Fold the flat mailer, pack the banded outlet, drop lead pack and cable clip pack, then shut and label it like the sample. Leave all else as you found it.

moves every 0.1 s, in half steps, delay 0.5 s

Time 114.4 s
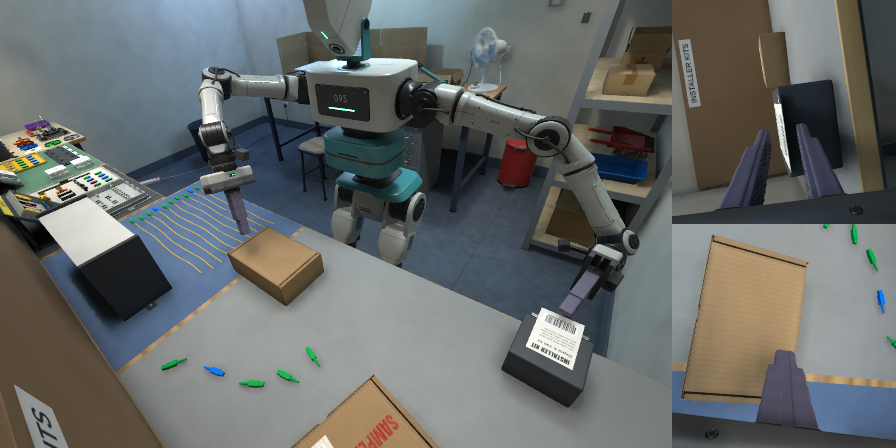C537 R423627414512591461437477426000e399549512 L600645343422513439509599510030e619582424

hold
hold
hold
hold
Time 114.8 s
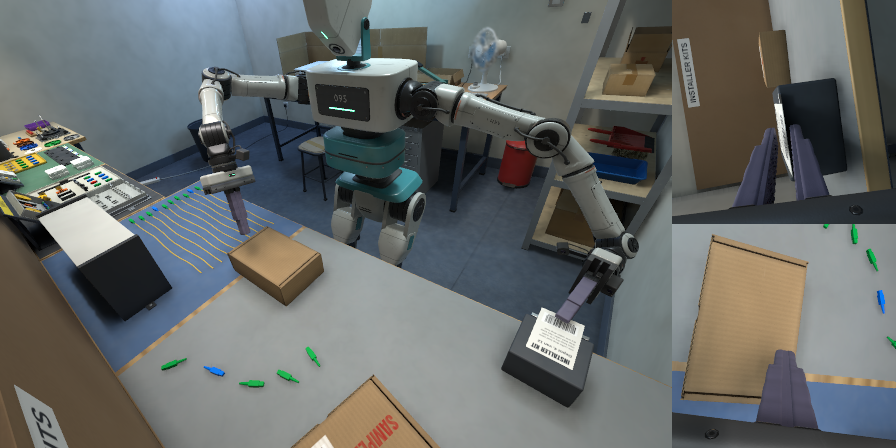C537 R423627414512591461437477426000e399549512 L598645341422514439509599510005e618583424

L504500505
L508492509
R500498500 L514478514
L517464517
L513450516
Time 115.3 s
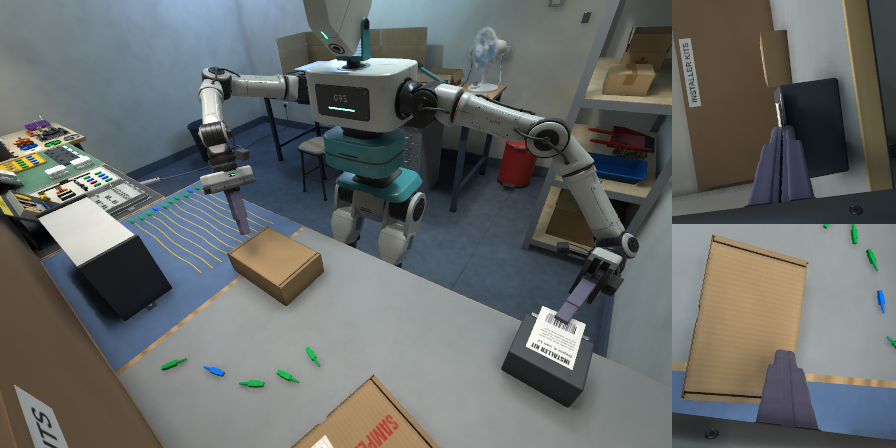C537 R423627414512591461437477426000e399549512 L598645341422513439509599510000e618583424

L506444513
L479452519
L449468529
L421474536
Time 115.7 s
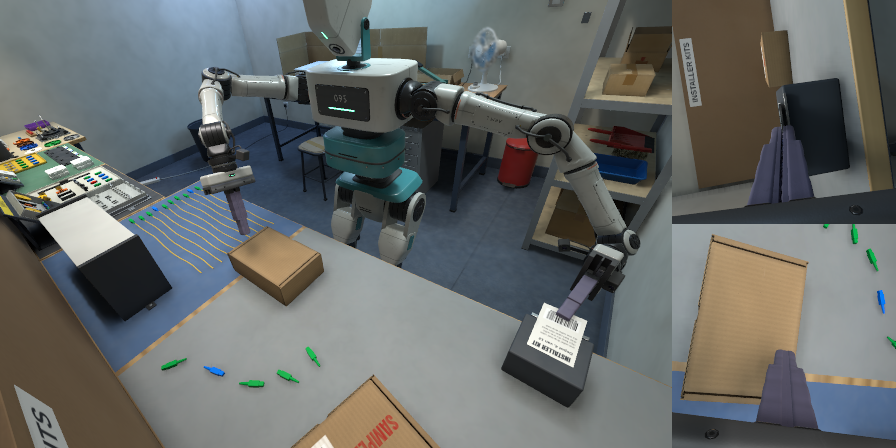C537 R423627414512591461437477426000e399549512 L600643343422514439509599510000e619579424

L405476541500500500500
L395482539
L390490532
L387496529
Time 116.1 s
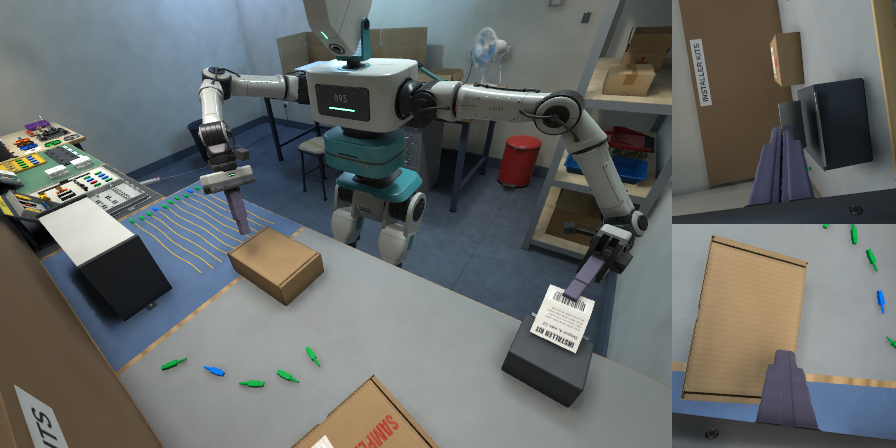C537 R423627414512591461437477426000e399549512 L600632347422514439509599510000e619565423

L389498528502502499500
L389498528
L389498528
L389500528501500502500
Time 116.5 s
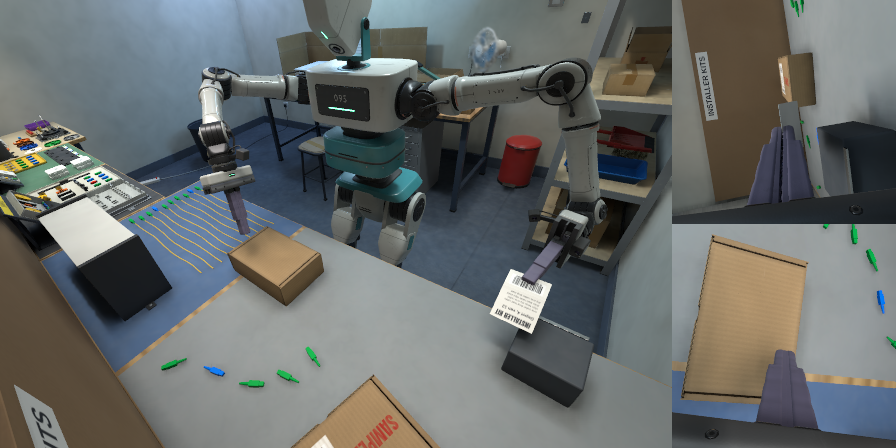C537 R423627414512591461437477426000e399549512 L580627355423514438509599510000e616550423

L389500528
L388498526
L390498527
L394500534
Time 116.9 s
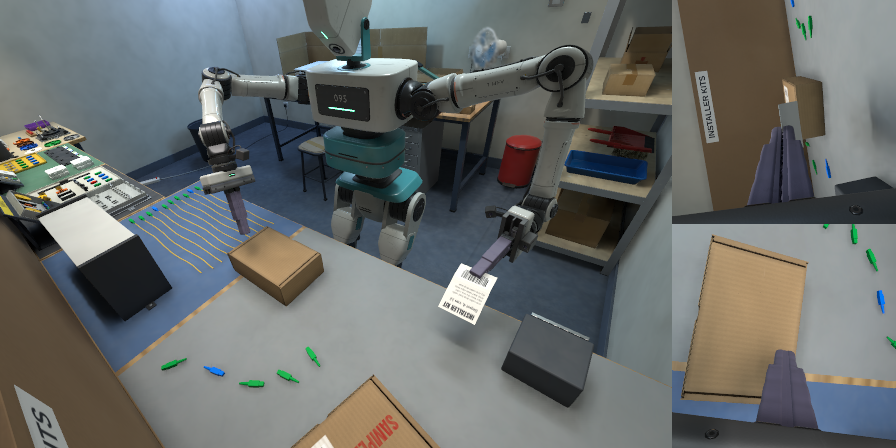C537 R423627414512591461437477426000e399549512 L556627361423515438510599511000e615545424

L396500543502500499500
L402502554
L407502563
L409502568
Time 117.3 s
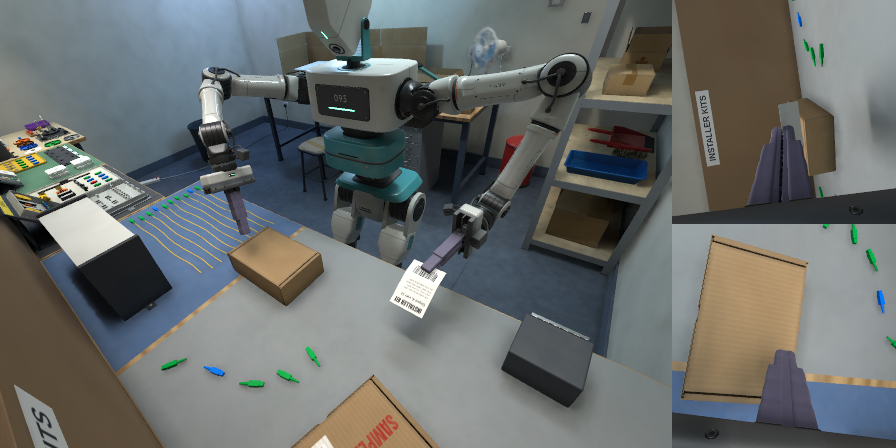C537 R423627414512591461437477426000e399549512 L531627367423515438509599512000e617552424

L410502570
L413502570
L413502570
L410504570500500497500
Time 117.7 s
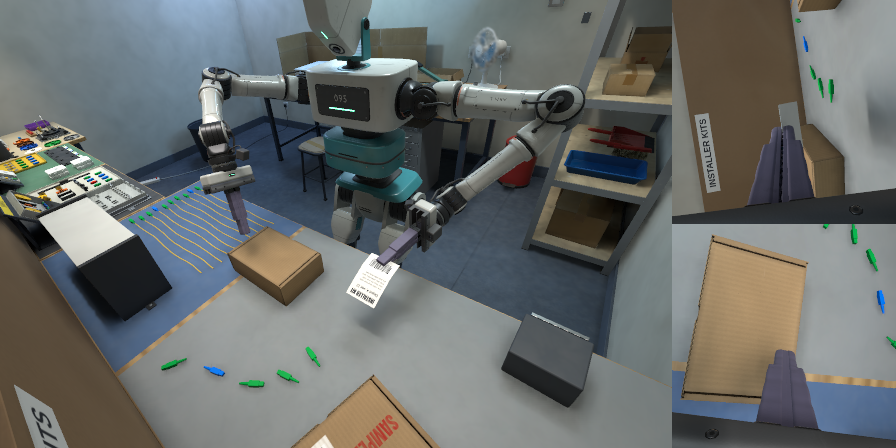C537 R423627414512591461437477426000e399549512 L509627376423515438510599513000e618568422

L408504571e406616514
L410504573e397602519
L411502572e393590527
L410502570e390578535
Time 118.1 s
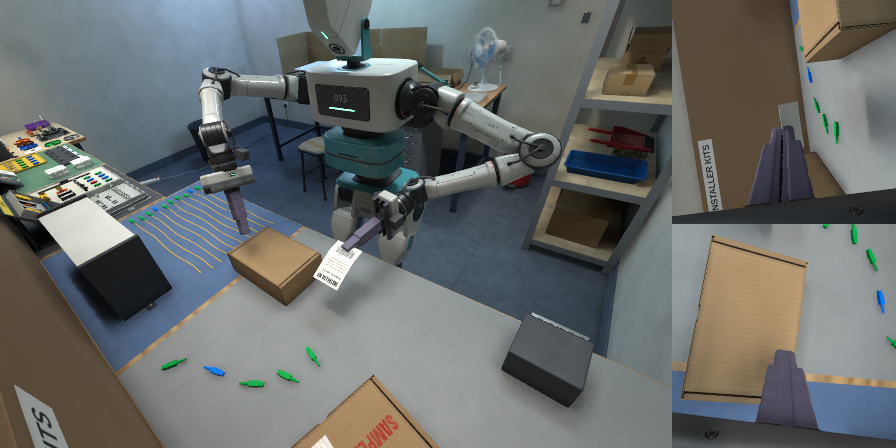C537 R423627414512591461437477426000e399549512 L489627391423515438510599513000e612595422

L409504568e386566540
L405510564e389552544
L406514558e394536544
L417514547e411522539
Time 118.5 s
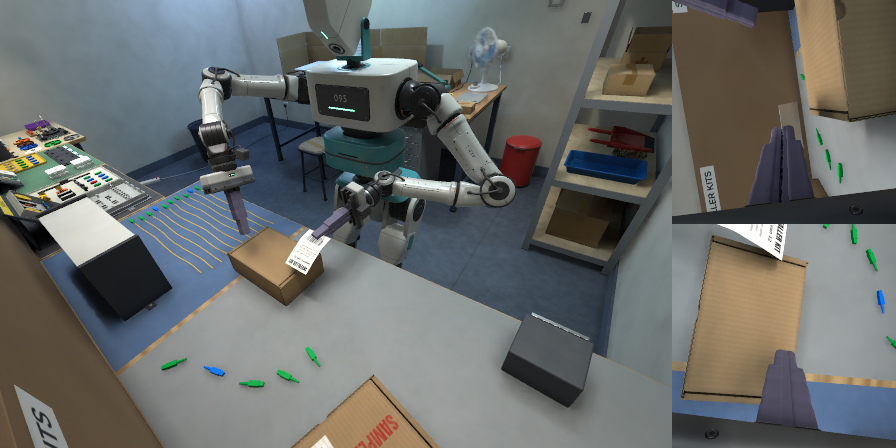C537 R423627414512591461437477426000e399549512 L469628406424517437511599513000e592621425

L434512536502500499500e431512530
L464508519
hold
L500502500
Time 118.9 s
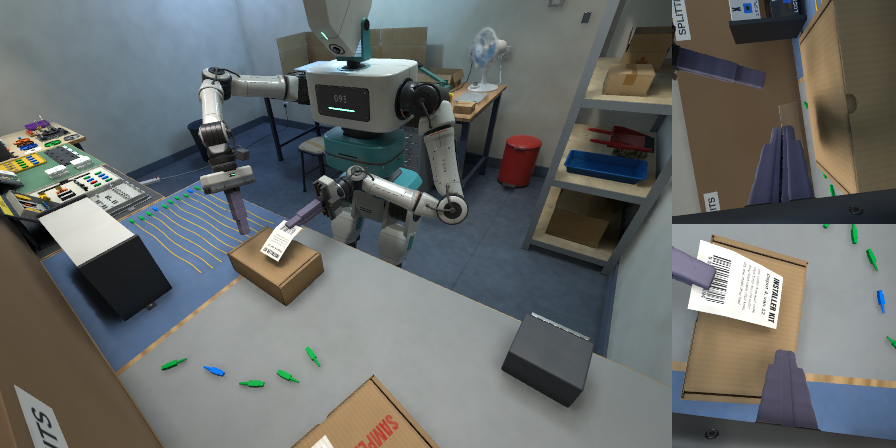C537 R423627414512591461437477426000e399549512 L449629421424517437511599513000e567636434

hold
R500508500 L500502500
R499544498498500501500 L499512498500502500500
R496578495498498501500e500532484 L496526495
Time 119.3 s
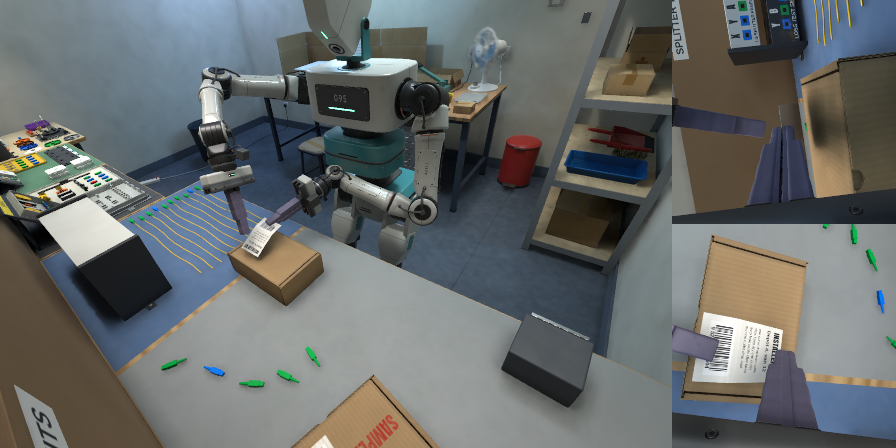C537 R423627414512591461437477426000e399549512 L435632429425517437511598513000e552639441

R497560497 L497530497502502499500
R499524498 L499528498503500497500
R500520500 L501526502503500497500
R498538501 L500524500503500497500
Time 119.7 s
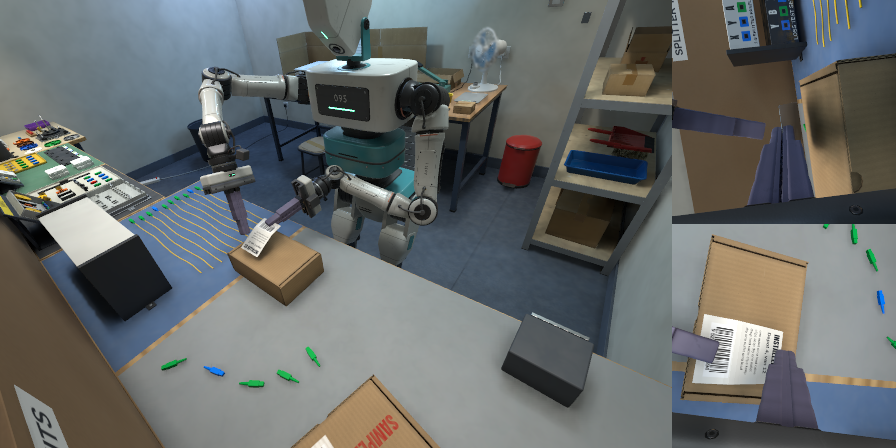C537 R423627414512591461437477426000e399549512 L435632429424517437511598513000e552639440

R500536500 L500516500
R500520500 L500504500502500499514
R500508500
hold
